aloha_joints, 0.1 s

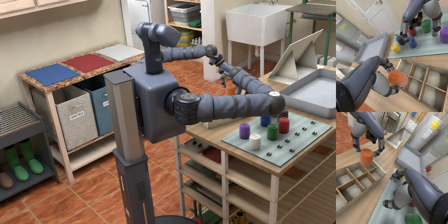R joints 85 27 -86 109 52 -70 74, 534 23 162, 1 16 -99, 96 28 6, 65, tips 15 7 125, 24 87 125, 6 87 125, -10 41 66, -21 39 60. L joints 84 53 -80 99 84 -59 4, 581 187 169, 1 0 -100, -74 67 0, 46, tips 15 -16 124, 24 -78 125, 6 -77 125, -10 -43 56, -22 -42 51. Torso joints 673. Base. Camera -542 -1297 973, 39 80 -45, 87 -48 -9
[1.462, 0.920, -1.393, 1.730, 1.470, -1.026, 0.073, 0.48, 0.015, -0.016, 0.124, 0.024, -0.078, 0.125, 0.006, -0.077, 0.125, -0.010, -0.043, 0.056, -0.022, -0.042, 0.051, 1.491, 0.468, -1.504, 1.902, 0.904, -1.225, 1.285, 0.68, 0.015, 0.007, 0.125, 0.024, 0.087, 0.125, 0.006, 0.087, 0.125, -0.010, 0.041, 0.066, -0.021, 0.039, 0.060, 0.673, 0.000, 0.000, 0.000]

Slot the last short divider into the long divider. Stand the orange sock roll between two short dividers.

[1.457, 0.955, -1.417, 1.921, 1.375, -1.023, 0.258, 0.33, 0.016, -0.030, 0.122, 0.023, -0.070, 0.124, 0.006, -0.071, 0.124, -0.010, -0.043, 0.055, -0.021, -0.041, 0.051, 1.500, 0.630, -1.503, 2.003, 1.005, -1.123, 1.065, 0.71, 0.015, 0.005, 0.125, 0.024, 0.088, 0.125, 0.006, 0.088, 0.125, -0.010, 0.041, 0.066, -0.021, 0.039, 0.060, 0.677, 0.000, 0.000, 0.000]
